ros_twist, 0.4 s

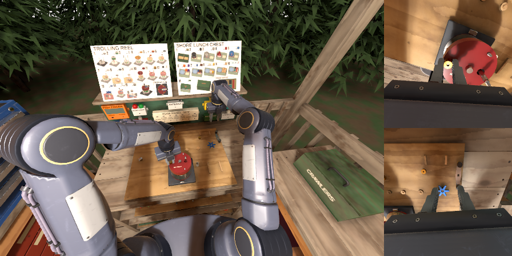R 656 -240 184, 0 0 -100, 9 -100 0, 38. L 415 51 138, 0 0 -100, 26 -97 0, 16. Base. Camera 55 -12 723, 71 -10 -70, -14 -99 0

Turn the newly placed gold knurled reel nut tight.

right_twist: {linear: {x: 0.000, y: 0.000, z: 0.000}, angular: {x: 0.00, y: 0.00, z: 0.00}}
right_gripper: {position: 0.038}
left_twist: {linear: {x: -0.001, y: -0.002, z: 0.000}, angular: {x: 0.00, y: 0.00, z: -2.13}}
left_gripper: {position: 0.000}
cmd_vel: {linear: {x: 0.000, y: 0.000}, angular: {z: 0.000}}
